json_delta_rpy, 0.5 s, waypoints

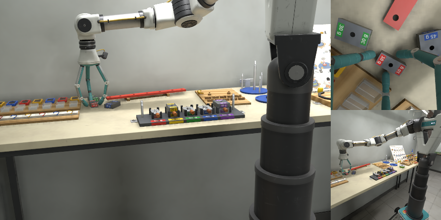R 648 -418 15, 0 0 -100, -50 86 0, 44, tips 0 -28 200, 25 14 200, -25 14 200. Base. Camera 160 837 342, 16 -95 -27, -99 -15 -3

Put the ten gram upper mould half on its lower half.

{"arm": {"position": {"x": -0.1, "y": -0.1, "z": 0.0}, "rotation": {"roll": 0.0, "pitch": -0.1, "yaw": 0.0}, "grip": 0.19, "thumb": {"thumb_x": 0.0, "thumb_y": 4.0, "thumb_z": 0.0}, "index": {"index_x": -6.9, "index_y": -3.8, "index_z": 1.8}, "middle": {"middle_x": 7.0, "middle_y": -3.8, "middle_z": 1.8}}, "base": {"forward": 0.0, "left": 0.1, "turn_left": 0.0}}
